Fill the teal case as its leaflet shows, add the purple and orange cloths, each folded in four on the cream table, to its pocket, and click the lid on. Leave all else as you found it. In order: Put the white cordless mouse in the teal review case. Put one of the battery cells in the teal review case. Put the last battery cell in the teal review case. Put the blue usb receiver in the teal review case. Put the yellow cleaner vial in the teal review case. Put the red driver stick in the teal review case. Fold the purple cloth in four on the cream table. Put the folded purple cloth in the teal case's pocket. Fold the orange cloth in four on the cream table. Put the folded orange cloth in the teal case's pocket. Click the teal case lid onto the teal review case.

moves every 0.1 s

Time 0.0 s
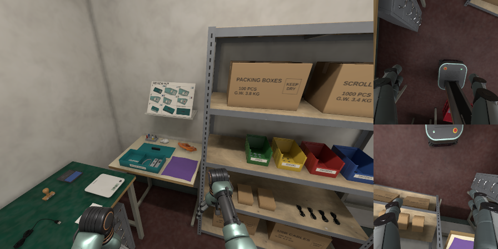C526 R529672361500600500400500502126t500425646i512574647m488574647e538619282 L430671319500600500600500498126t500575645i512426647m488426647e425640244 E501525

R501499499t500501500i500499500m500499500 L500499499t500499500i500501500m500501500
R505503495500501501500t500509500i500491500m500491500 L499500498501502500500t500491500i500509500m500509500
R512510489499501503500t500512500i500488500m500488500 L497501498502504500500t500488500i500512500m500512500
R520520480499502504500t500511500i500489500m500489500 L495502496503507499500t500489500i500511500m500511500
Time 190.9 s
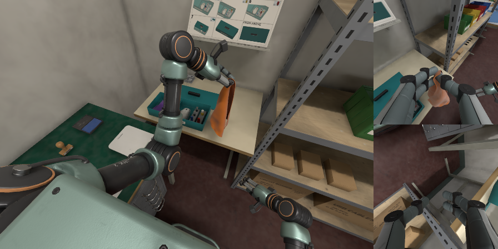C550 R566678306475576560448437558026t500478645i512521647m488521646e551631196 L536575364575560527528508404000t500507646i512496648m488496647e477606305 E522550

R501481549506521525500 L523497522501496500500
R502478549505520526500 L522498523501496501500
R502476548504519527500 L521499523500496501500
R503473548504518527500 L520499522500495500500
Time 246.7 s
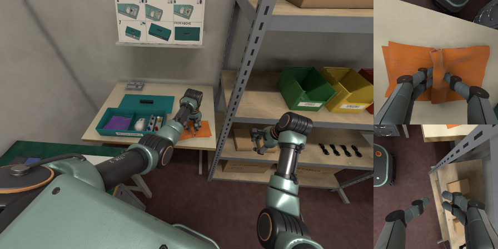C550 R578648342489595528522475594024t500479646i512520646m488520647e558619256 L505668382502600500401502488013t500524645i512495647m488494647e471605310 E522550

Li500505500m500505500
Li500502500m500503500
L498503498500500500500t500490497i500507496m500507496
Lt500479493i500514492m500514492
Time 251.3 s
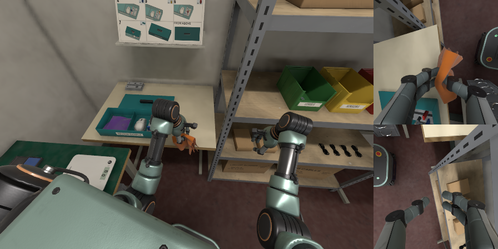C550 R578648342489595528522475594024t500479646i512520646m488520647e558619256 L495640351526593526475532409000t500517643i512502644m488500645e456630272 E522550

L498527480485485497500
L499536488485491503500
L501539498489497507500
L502536508493500509500
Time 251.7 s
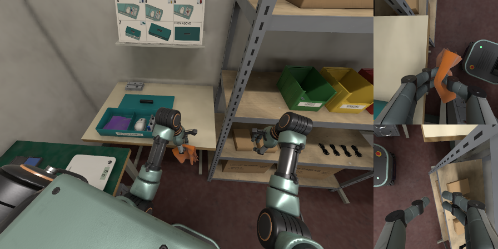C550 R578648342489595528522475594024t500479646i512520646m488520647e558619256 L494652344523596513493514401000t500517643i512502644m488500645e456630270 E522550

L503529517495500509500
L503519523496500508500
L503510526497500508500
L502504526497500508500
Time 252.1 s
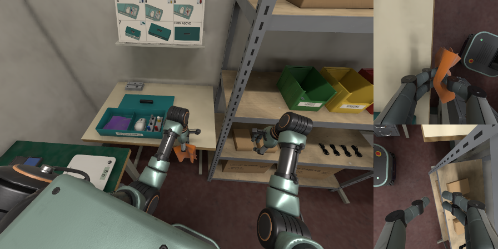C550 R578648342489595528522475594024t500479646i512520646m488520647e558619256 L495664353510599504492505400000t500517643i512502644m488500645e460627279 E522550

L503502524497500507500
L502501522498500506500
L502501520499500504500
L501502517
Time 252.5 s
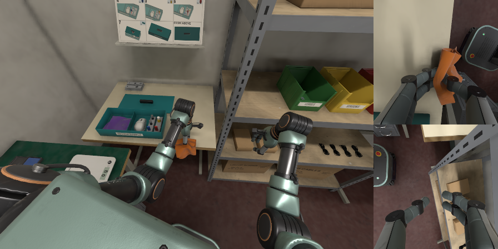C550 R578648342489595528522475594024t500479646i512520646m488520647e558619256 L496665362501600501492501400000t500517643i512502644m488500645e464622290 E522550

L501504515500500501500
L501506511
L500505508
L500503503
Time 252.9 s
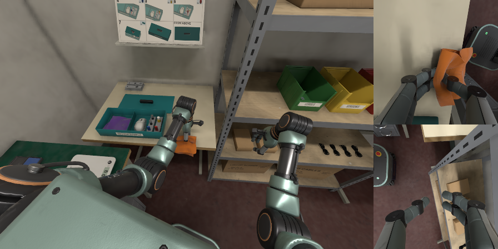C550 R578648342489595528522475594024t500479646i512520646m488520647e558619256 L496667367500600500492500400000t500517643i512502645m488500645e465619295 E522550

L500501501t500480491i500516491m500516491
hold
hold
hold
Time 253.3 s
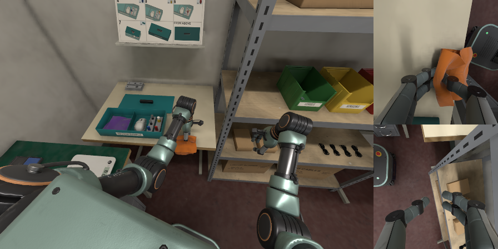C550 R578648342489595528522475594024t500479646i512520646m488520647e558619256 L496668368500600500492500400000t500517643i512501645m488501645e465619296 E522550

hold
hold
hold
hold
